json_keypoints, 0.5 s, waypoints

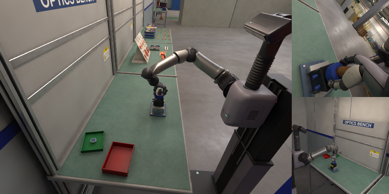R 466 -226 132, 0 1 -100, -91 -42 0, 47, tips 15 10 105, 20 69 106, 5 70 105, -8 35 48. Base. Camera 525 667 710, 3 -83 -56, -100 -5 3
{"arm": {"points": [466.2, -226.2, 252.2, 496.5, -211.6, 132.2, 435.6, -239.4, 132.2], "thumb": [14.6, 10.0, 104.7], "index": [20.4, 69.4, 105.7], "middle": [5.4, 69.6, 105.4], "ring": [-8.5, 35.1, 47.9]}, "base": [0.0, 0.0, 0.000]}

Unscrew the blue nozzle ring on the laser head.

{"arm": {"points": [465.0, -227.1, 252.2, 464.9, -200.8, 132.3, 465.8, -252.5, 132.1], "thumb": [11.2, 26.1, 101.7], "index": [19.4, 60.4, 104.6], "middle": [5.4, 61.7, 103.4], "ring": [-8.5, 35.8, 47.1]}, "base": [0.0, 0.1, 0.000]}
